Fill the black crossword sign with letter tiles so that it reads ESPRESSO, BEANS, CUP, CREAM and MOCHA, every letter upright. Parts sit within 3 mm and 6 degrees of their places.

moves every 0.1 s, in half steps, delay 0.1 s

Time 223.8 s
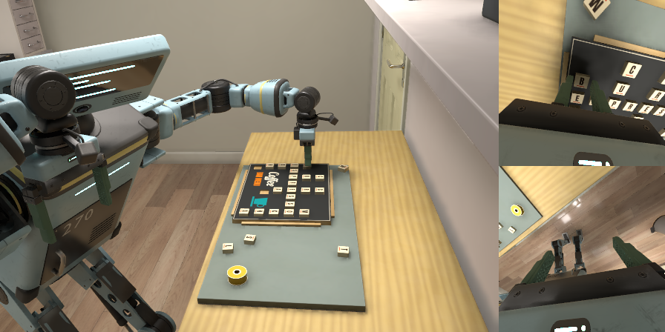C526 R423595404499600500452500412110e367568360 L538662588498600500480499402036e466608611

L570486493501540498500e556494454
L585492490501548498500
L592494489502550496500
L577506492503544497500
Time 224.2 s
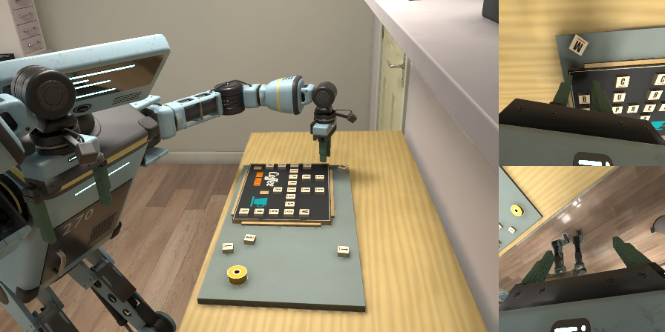C526 R424595404499600500452500412110e367568360 L553660586499600499453499412036e476607602

L561514494503536497500
L543516497501524498500
L525516498501514498500
L513512501
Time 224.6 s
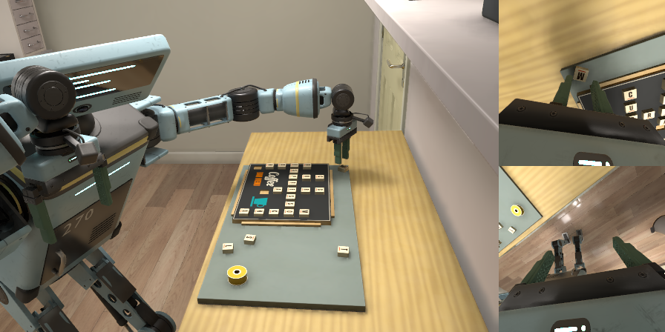C526 R424595404499600500452500412110e367568360 L565662585499600500433500426036e488608585

L504508500
L500504500500500500500
L500504500
hold
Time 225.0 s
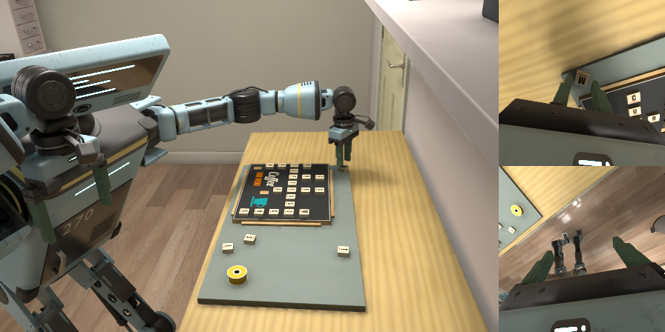C526 R423595404499600500452500412110e367568360 L565664585500600500433500426036e488609585

L500500500
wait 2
L497510501
L497520501
L498522499
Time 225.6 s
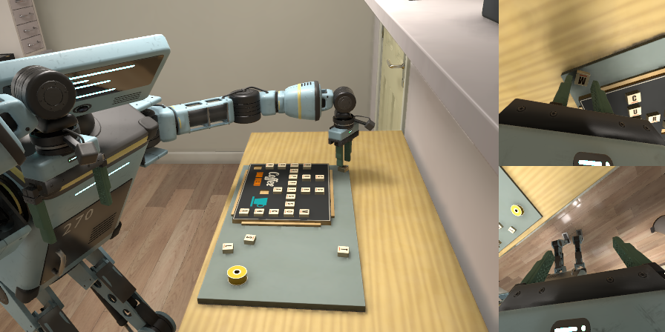C526 R423595404499600500452500412110e367568360 L565665585500600500433500426036e488610585

L500518500
L500510500
L500504500500502500500
hold
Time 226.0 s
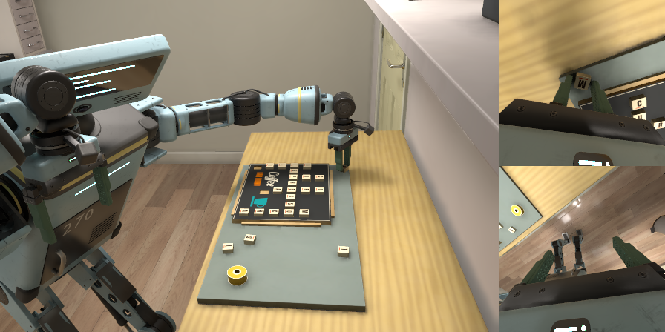C526 R424595404499600500452500412110e367568360 L565668585500600500432500426036e488611585

hold
L500500500500500500464
hold
hold
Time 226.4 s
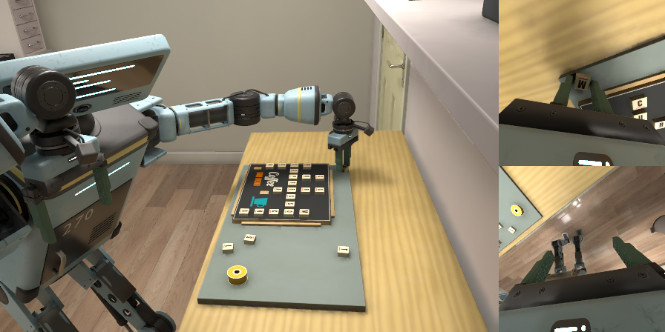C526 R424595404499600500452500412110e367568360 L565668585500600500432500427028e488611585

hold
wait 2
L500486500
L498472499
L489466495500510500500
